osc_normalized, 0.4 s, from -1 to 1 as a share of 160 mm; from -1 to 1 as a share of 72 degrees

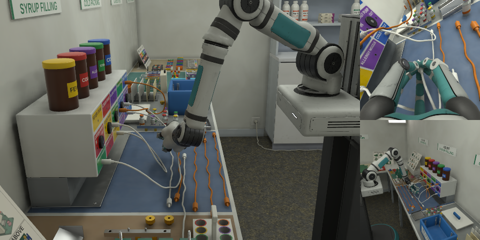R 569 -42 876, 33 -86 -40, -14 38 -92, 8, tips 0 -10 145, 11 -4 146, 9 10 146, -8 11 146, -10 -4 146. Base. Camera 496 1192 1375, 2 -94 -33, -100 -2 -2

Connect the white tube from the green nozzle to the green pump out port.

[-0.220, -0.012, 0.098, 0.339, -0.305, -0.329, 0.72, 0.000, 0.000, 0.000, 0.000, 0.000, 0.000, 0.000, 0.000, 0.000, 0.000, 0.000, 0.000, 0.000, 0.000, 0.000, 0.000, 0.000, 0.000]
